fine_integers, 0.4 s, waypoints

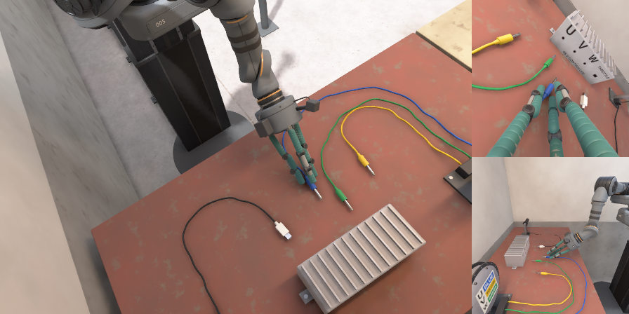R 618 79 27, 77 -6 -63, 63 -5 78, 27. Camera 879 -147 789, -48 12 -87, 52 84 -16
61836,7929,2691,17499,16110,7745,2660

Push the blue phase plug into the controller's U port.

62193,7884,2029,17538,16136,7750,2659
